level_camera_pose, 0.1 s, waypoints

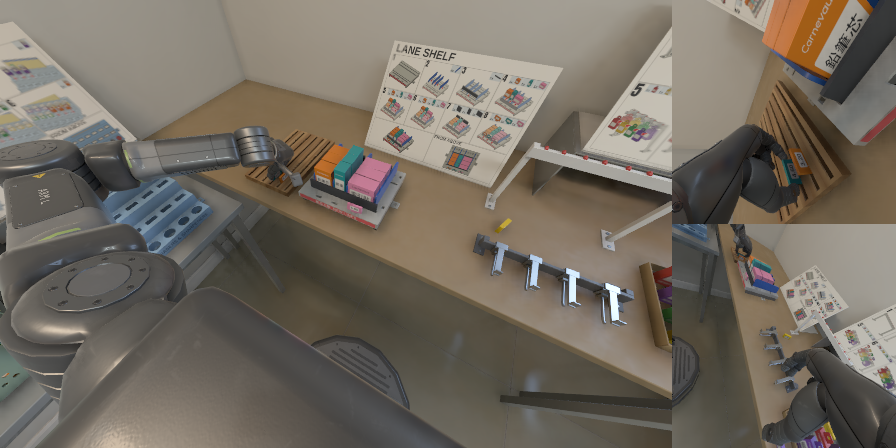R 485 289 -30, 0 100 1, -27 -1 96, 79, tips 15 0 124, 24 94 126, 6 94 125, -10 40 66, -21 39 60. L -191 459 522, -41 88 24, -50 0 -87, 22, tips 15 -20 124, 15 -70 125, 7 -44 72, -10 -40 64, -21 -39 57. Base. Head 29 52. Camera 499, -2 82 57, 100 3 0
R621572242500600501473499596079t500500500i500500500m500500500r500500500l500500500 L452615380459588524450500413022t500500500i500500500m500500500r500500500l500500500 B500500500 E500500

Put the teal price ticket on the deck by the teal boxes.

R621572242500600500473500596079l500500499 L452615380460589523450500413007t501487498i501511498m500500496r500500497l501500497 B501500500 E499500
